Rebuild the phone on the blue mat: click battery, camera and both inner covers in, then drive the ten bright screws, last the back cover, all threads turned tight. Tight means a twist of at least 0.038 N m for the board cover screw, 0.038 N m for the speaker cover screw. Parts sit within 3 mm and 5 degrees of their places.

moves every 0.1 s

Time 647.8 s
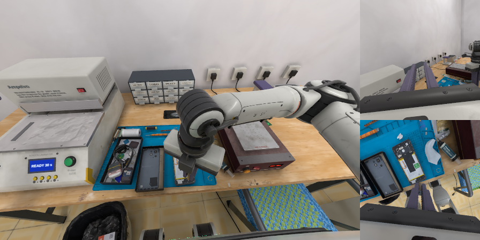C546 R508604285499600500590500457009e580546305 L410535300561499579579500439024e382514176 E495546

R499501500500533499500
R500501500500512500500
hold
hold
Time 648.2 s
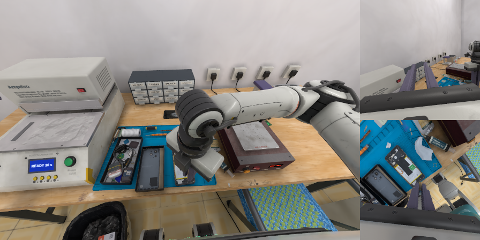C546 R508604285500600500574500432009e580546305 L410535300561499579579500439024e382514176 E495546

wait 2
R499500500
R499498500500496500500
R499498500500475500500e499496500
R500499500500453500500
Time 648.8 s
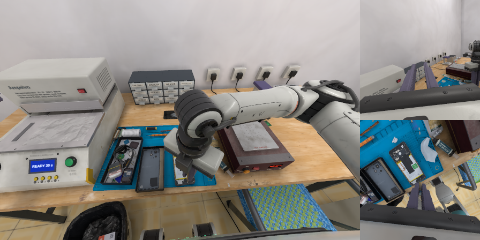C546 R508604285500600500589500454009e579547305 L410536300561499579579500439024e382515176 E495546

R500500500500444500500
R501500500500442500500
R501500500500441500500
R501500500500441500500
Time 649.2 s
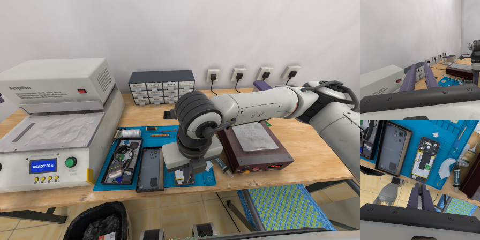C546 R508605285500600500592500540009e579546305 L410537300561499579579500439024e382515176 E495546

R500500500500442500500
R500500501500442500500
R500500501500442500500
R500500501500442500500
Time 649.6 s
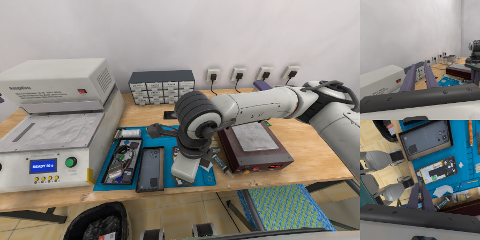C546 R508605285500600500538500593009e579546305 L410537300561499579579500439024e382515176 E495546

R500500501500441500500
R500500500500441500500
R500500500499442500500
R500500501499442500500
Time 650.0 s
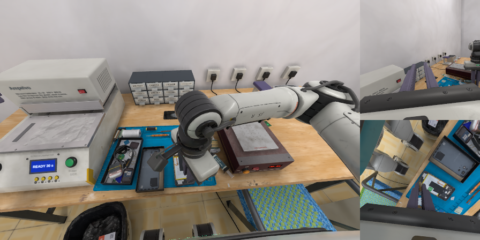C546 R508605285500600500442500582009e580546305 L410537300561499579579500439024e382515176 E495546

R500500501500442500500
R500500500500441500500
R499500500500441500500
R499500500500442500500
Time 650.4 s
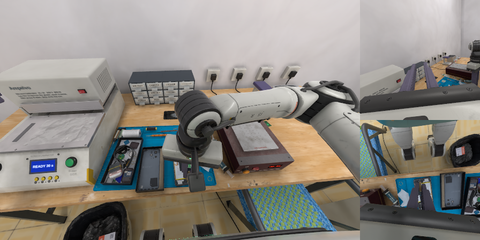C546 R508605286500600500400500506009e580546305 L410537300561499579579500439024e382515176 E495546

R499500499500442500500
R500500499500441500500
R500500500500441500500
R500500500500446500500
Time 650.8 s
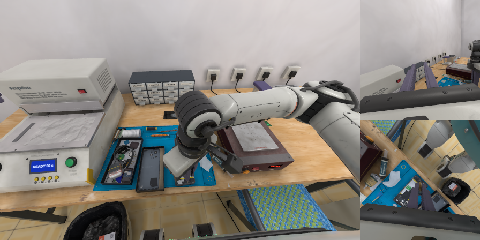C546 R508605285500600500432500427009e579546305 L410537300561499579579500439024e382515176 E495546

R500501500500467500500
R500503499501492500500
R501502500501523500500
R501501500500547500500
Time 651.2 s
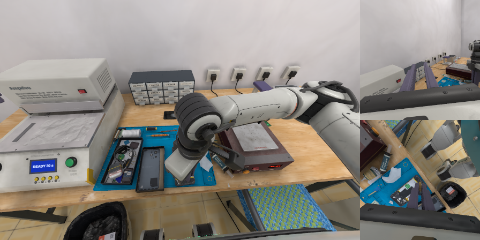C546 R508605285500600501435501424009e579547306 L410537300561499579579500439024e382515176 E495546

R501502500499557500500
R501502500499559500500e502498500
R501501500500559500500
R501501500500559500500
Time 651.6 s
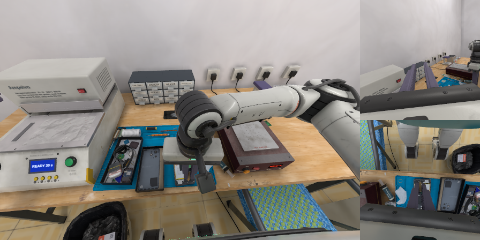C546 R508604285500600500400500501009e580545306 L410536300561499579579500439024e382514176 E495546

R500502500500559500500
R500502500500559500500
R501502500500558500500
R501502500500558500500
